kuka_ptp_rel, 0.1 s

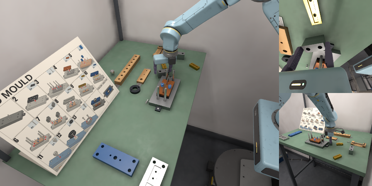R joints 23 43 21 92 -34 57 -132, 610 -90 40, 0 0 -100, -84 -54 0, 65. Torso joints 515. Camera 440 576 570, 33 -62 -71, -91 -41 -6

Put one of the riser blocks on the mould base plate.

PTP_REL {A1 -0.08, A2 0.11, A3 -0.01, A4 -0.15, A5 -0.02, A6 0.03, A7 0.04}
